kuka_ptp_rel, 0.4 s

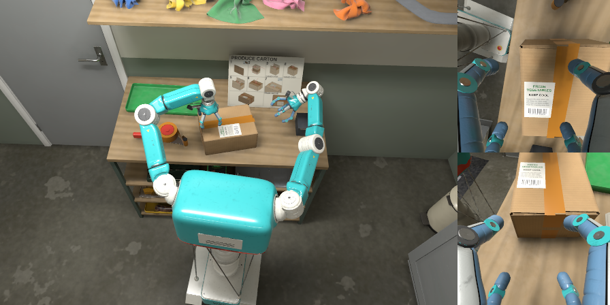R joints 88 34 -32 30 -70 112 -129, 578 -182 215, -28 74 -61, 82 -15 -56, 90, tips 0 -52 124, 51 0 123, 0 52 124, -52 0 123. L joints 114 53 -72 92 -62 103 134, 433 147 274, 0 -1 -100, 40 92 -1, 100, tips 0 57 123, 57 0 123, 0 -57 123, -57 0 123. Torso joints 369. Base. Camera -609 -116 1642, 53 9 -84, 16 -99 0

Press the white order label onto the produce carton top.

END
